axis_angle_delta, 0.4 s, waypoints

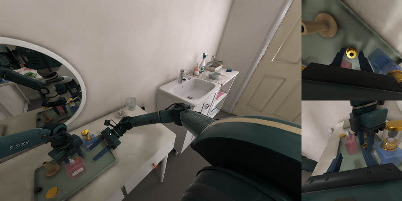R 492 -19 63, -6 95 -30, 100 6 0, 61. L 546 65 22, -1 0 -100, 45 -89 -1, 44. Base. Camera 98 -56 550, 65 -53 -55, -63 -78 0

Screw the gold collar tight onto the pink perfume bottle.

right position: 0.0 0.0 0.1; rotation: 0.35 0.40 0.84 0.5
left position: 0.0 0.0 -0.1; gripper: 0.0
base: 0.0 0.0 0.0
